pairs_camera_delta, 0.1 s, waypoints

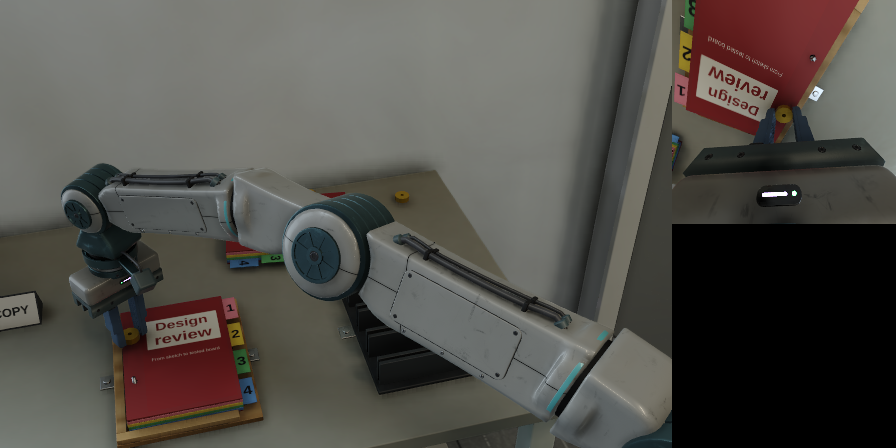R -288 149 1160, 2 81 59, -71 43 -56, 24. Base. Camera 848, -2 -81 -59

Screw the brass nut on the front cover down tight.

position x=+0 y=+0 z=+0 rotation rx=+0.7 ry=+26.9 rz=+19.6 grip=-24 | base forward=+0 left=+0 turn_left=+0.0
